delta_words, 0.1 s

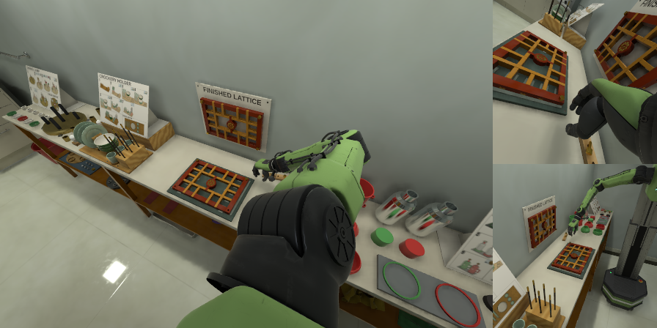R 71 730 571, -3 100 6, -70 -6 71, 28, tips 15 25 124, 24 68 126, 6 68 125, -10 40 66. Base. Head -65 48. Camera 820, 0 74 67, 100 0 0

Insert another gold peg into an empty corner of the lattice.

R right 6 up 1 away 3 ccw 1 open 1t500500500i500500500m500500500r500500500 B500500500 E501500
